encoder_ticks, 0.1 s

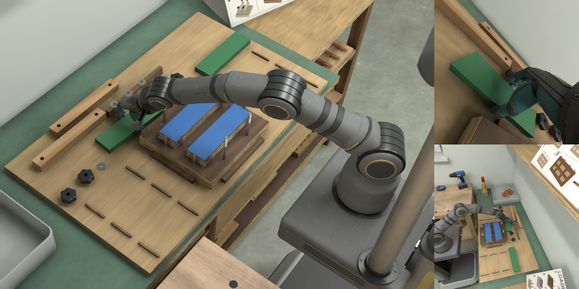R joints -28 56 -18 69 -4 23 32, 653 158 31, 0 0 -100, 100 -10 0, 50, tips 13 8 105, 18 70 105, 3 71 105. Torso joints 495. Base. Camera -124 963 1326, 34 -53 -78, -80 -59 6
1725,2682,1845,2831,2000,2314,2406,50,13,8,105,18,70,105,3,71,105,495,0,0,2048

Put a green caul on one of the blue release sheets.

1726,2672,1846,2832,2000,2322,2403,35,14,31,101,18,54,103,3,62,104,495,0,0,2048
